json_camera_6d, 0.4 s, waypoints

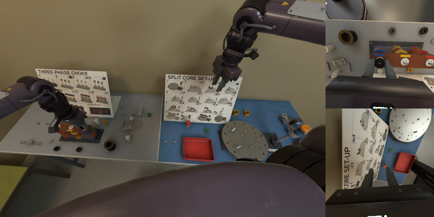R 249 -104 553, 0 57 82, 24 80 -55, 33. L -422 95 636, 0 57 82, -99 -10 7, 27. Base. Camera 708, 0 -57 -82
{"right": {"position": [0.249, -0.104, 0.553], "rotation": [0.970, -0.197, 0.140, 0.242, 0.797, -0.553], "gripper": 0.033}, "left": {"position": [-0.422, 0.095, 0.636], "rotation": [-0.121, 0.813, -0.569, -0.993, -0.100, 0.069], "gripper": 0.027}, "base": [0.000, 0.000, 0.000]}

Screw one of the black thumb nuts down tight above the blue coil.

{"right": {"position": [0.249, -0.104, 0.553], "rotation": [0.970, -0.197, 0.140, 0.242, 0.798, -0.553], "gripper": 0.033}, "left": {"position": [-0.421, 0.094, 0.637], "rotation": [-0.818, 0.472, -0.328, -0.575, -0.674, 0.465], "gripper": 0.012}, "base": [0.000, 0.000, 0.000]}
